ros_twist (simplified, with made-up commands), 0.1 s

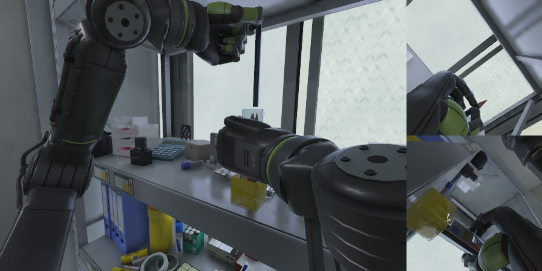R 401 188 1438, 96 26 9, -26 97 0, 32, tips 15 23 124, 24 69 125, 6 70 125, -10 43 56, -22 42 51. L 407 179 1635, 61 -79 5, -79 -61 -4, 0, tips 18 -35 106, 19 -53 108, 7 -44 65, -10 -42 58, -22 -41 53. Camera 95 59 1494, 78 61 -14, 62 -79 0

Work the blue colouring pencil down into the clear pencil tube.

right_twist: {linear: {x: 0.000, y: 0.000, z: 0.000}, angular: {x: 0.00, y: 0.00, z: 0.00}}
right_gripper: {position: 0.017}
right_thumb: {thumb_x: 0.000, thumb_y: 0.000, thumb_z: 0.000}
right_index: {index_x: 0.000, index_y: 0.000, index_z: 0.000}
right_middle: {middle_x: 0.000, middle_y: 0.000, middle_z: 0.000}
right_ring: {ring_x: 0.000, ring_y: 0.000, ring_z: 0.000}
right_little: {little_x: 0.000, little_y: 0.000, little_z: 0.000}
left_twist: {linear: {x: -0.001, y: 0.003, z: -0.021}, angular: {x: 0.00, y: 0.00, z: 0.00}}
left_gripper: {position: 0.000}
left_thumb: {thumb_x: 0.000, thumb_y: 0.000, thumb_z: 0.000}
left_index: {index_x: 0.000, index_y: 0.000, index_z: 0.000}
left_middle: {middle_x: 0.000, middle_y: 0.000, middle_z: 0.000}
left_ring: {ring_x: 0.000, ring_y: 0.000, ring_z: 0.000}
left_little: {little_x: 0.000, little_y: 0.000, little_z: 0.000}
